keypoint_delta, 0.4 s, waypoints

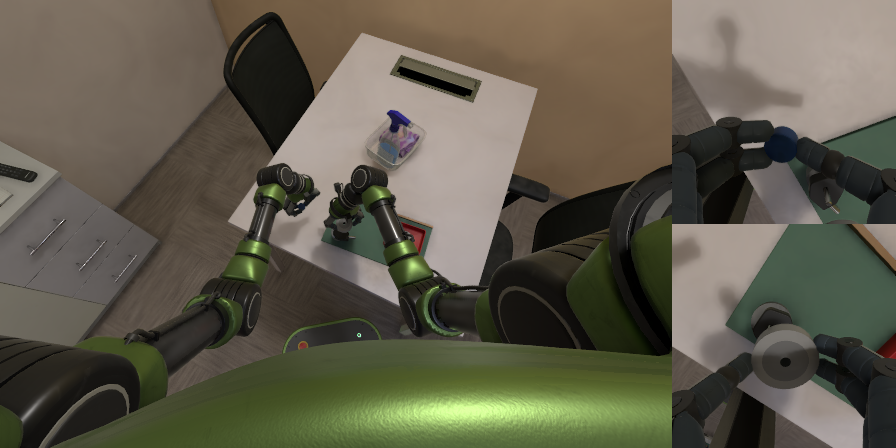R 26 882 393, 2 100 1, 94 -3 35, 47, tips 0 -32 145, 12 32 147, -12 32 147. L -115 885 451, -6 100 -4, 81 7 59, 14, tips 0 16 128, 12 -16 130, -12 -15 130. Base. Camera 1743, 0 91 40, 100 0 0

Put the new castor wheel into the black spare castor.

R497496477516500497482501499t500511498i500490498m500491498 L500500500489499492511501509t500495498i500507496m500504499
